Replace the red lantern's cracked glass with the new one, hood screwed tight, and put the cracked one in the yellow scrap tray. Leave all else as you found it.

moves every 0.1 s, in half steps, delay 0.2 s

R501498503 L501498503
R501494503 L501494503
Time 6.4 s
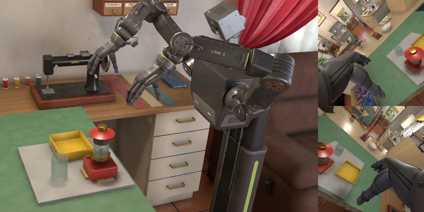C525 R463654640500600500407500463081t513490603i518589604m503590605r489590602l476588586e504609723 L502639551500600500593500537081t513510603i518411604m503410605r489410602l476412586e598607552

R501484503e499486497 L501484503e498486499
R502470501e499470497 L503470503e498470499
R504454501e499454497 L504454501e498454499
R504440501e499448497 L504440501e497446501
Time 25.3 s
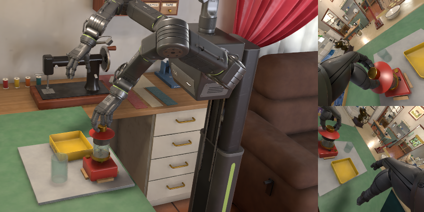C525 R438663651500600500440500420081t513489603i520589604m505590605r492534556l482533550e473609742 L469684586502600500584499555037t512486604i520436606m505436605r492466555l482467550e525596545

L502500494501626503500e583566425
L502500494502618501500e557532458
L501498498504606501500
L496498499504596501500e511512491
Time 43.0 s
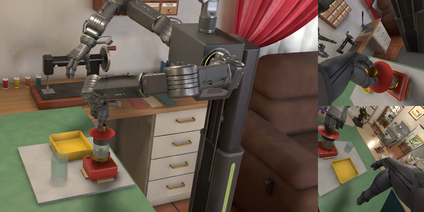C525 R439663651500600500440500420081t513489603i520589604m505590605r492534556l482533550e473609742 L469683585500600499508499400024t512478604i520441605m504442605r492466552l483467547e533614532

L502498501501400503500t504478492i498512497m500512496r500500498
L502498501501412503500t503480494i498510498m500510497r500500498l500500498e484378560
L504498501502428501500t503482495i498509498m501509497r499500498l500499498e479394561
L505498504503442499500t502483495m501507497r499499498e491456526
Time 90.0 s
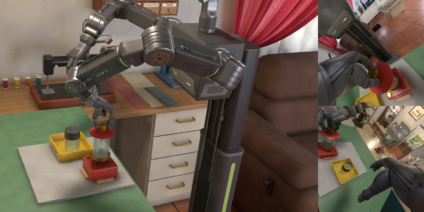C525 R438662651500600500441500420078t513494605i520585605m505584605r492534555l482532550e472615742 L469683586500600500418500442029t511482605i519441605m506441606r491464547l482465543e510601560

L503498497500386500500t501503500i500494500e576536391
L505498498502376501500i500497500m500497500r500502506l501502505e588542391
L505498498502372501500i501500500r500500504l500500503e595538402
L504496499502372501500r500500502e594532418
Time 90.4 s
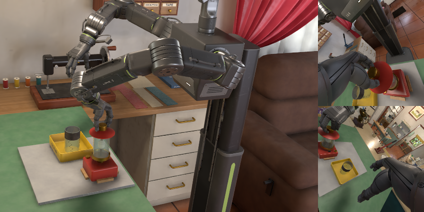C525 R438662651500600500441500420078t513494605i520585605m505584605r492534555l482532550e472615742 L469684585500600499461499408038t512486605i519435605m506436606r491465549l481466545e521606543

L503496499501370503500i500501500r500500502l500500501e584512440
L502496501503384503500l501500501e563492465
L501496503503408503500
L501496504503432503500r500500502l501500501
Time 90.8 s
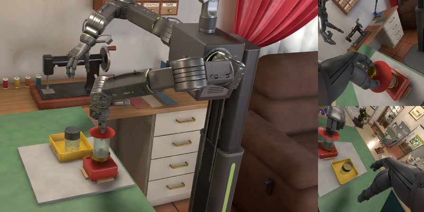C525 R438662650500600500441500420078t513494605i520585605m505584605r492534555l482532550e472615742 L469684585501600498536498407038t512486605i520436605m506436606r491466553l481466548e536608532

L501498504502444501500
L502498501500446500500e483418549
L504498499500448500500l500501501e486438540
L506498502500450500500e499482510
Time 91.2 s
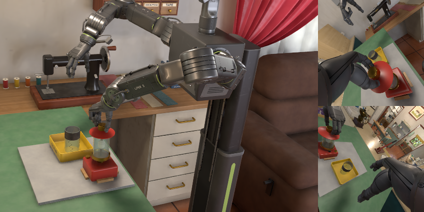C525 R438662650500600500441500420078t513494605i520585605m505584605r492534555l482532550e472615742 L469684585500600500572500430038t512486605i520436605m506436606r491466555l482467549e536596536

L505498504502452501500
L503500499502450501500e518560460
L501498496499450502500
L501498496499438502500
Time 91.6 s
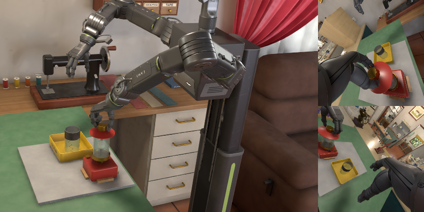C525 R438662651500600500441500420078t513494605i520585605m505584605r492534555l482532550e472615742 L470684586501600500589499454038t512486605i520436605m506436606r491466555l482467550e537597535

L502498501499414502500
L501498503499390502500e452530515
L501498503499376502500
L501498503500372500500e411486567
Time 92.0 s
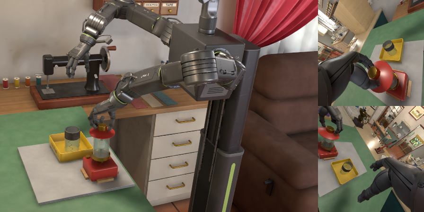C525 R438662650500600500441500420078t513494605i520585605m505584605r492534555l482532550e472615742 L470684585501600500600499494038t512486605i520436605m506436606r491466555l482467550e535605533

L503500503500372500500e404450600
L503500503498372499500e406420632
L504498501496372499500e418416647
L504498501496372499500e434436642
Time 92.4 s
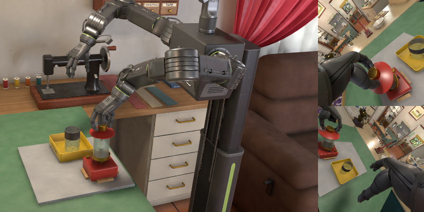C525 R438662650500600500441500420078t513494605i520585605m505584605r492534555l482532550e472615742 L469684585500600501576499565038t512486605i520436605m506436606r491466555l482467550e520599547

L504496499498370499500e447458628
L504498499498370499500e457478612
L503496499500370500500e463496589
L501498503500390500500e471510560
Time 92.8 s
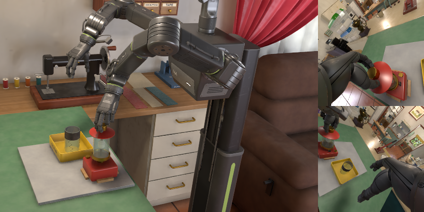C525 R438662651500600500441500420078t513494605i520585605m505584605r492534555l482532550e472615742 L470684585500600500510500600038t512486605i520436605m506436606r491466555l482467550e511590569

L501498503500432500500
L501498503501470498500
L503498499
hold
